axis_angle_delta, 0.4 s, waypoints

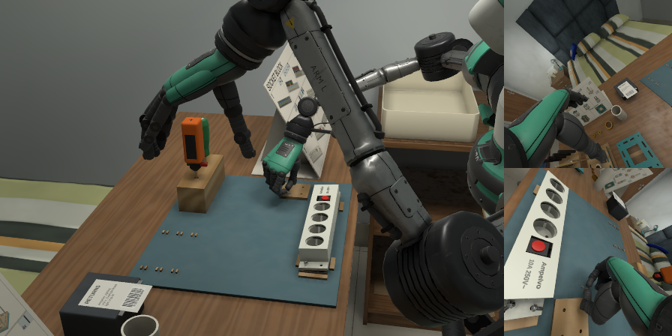R 498 -346 34, 6 -11 -99, 47 88 -7, 0, tips 17 35 106, 19 54 108, 7 43 71, -10 40 63, -21 39 57. L 496 299 462, 0 -1 -100, -100 0 0, 96, tips 15 12 123, 21 -106 124, 4 -106 125, -13 -107 122, -28 -104 102. Base. Camera 287 948 775, 20 -87 -45, -98 -20 -3

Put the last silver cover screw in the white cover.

right position: -0.1 -0.7 0.2; rotation: -0.24 -0.45 -0.86 14.1; thumb: 0.0 0.1 -0.1; index: 0.0 0.0 0.0; middle: 0.0 0.0 0.0; ring: 0.0 0.0 0.0; little: 0.0 0.0 0.0
left position: 0.0 0.0 0.0
base: 0.0 0.0 0.0
